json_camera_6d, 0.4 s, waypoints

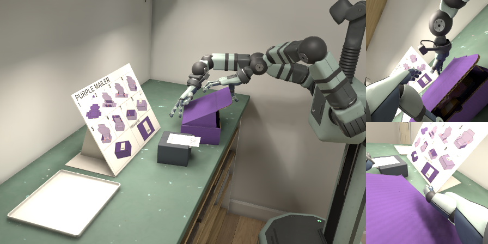R 34 -41 1633, 29 95 -9, -94 27 -19, 23, tips 50 71 62, 17 91 103, 3 124 91, -15 122 82. L 151 -101 1559, -31 86 40, 95 30 9, 81, tips 13 31 89, 18 -110 90, 3 -111 91, -11 -111 88. Base. Camera 699, 7 -91 -41
{"right": {"position": [0.034, -0.041, 1.633], "rotation": [0.161, -0.136, -0.978, -0.945, 0.266, -0.192], "gripper": 0.023, "thumb": [0.050, 0.071, 0.062], "index": [0.017, 0.091, 0.103], "middle": [0.003, 0.124, 0.091], "ring": [-0.015, 0.122, 0.082]}, "left": {"position": [0.151, -0.101, 1.559], "rotation": [0.042, -0.408, 0.912, 0.949, 0.301, 0.091], "gripper": 0.081, "thumb": [0.013, 0.031, 0.089], "index": [0.018, -0.110, 0.090], "middle": [0.003, -0.111, 0.091], "ring": [-0.011, -0.111, 0.088]}, "base": [0.000, 0.000, 0.000]}

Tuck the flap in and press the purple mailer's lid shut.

{"right": {"position": [0.035, -0.041, 1.634], "rotation": [0.161, -0.136, -0.978, -0.945, 0.266, -0.192], "gripper": 0.023, "thumb": [0.049, 0.071, 0.062], "index": [0.018, 0.091, 0.103], "middle": [0.003, 0.123, 0.091], "ring": [-0.015, 0.121, 0.082]}, "left": {"position": [0.147, -0.073, 1.573], "rotation": [0.035, -0.408, 0.912, 0.944, 0.313, 0.104], "gripper": 0.081, "thumb": [0.013, 0.031, 0.089], "index": [0.018, -0.110, 0.090], "middle": [0.003, -0.111, 0.091], "ring": [-0.010, -0.111, 0.088]}, "base": [0.000, 0.000, 0.000]}
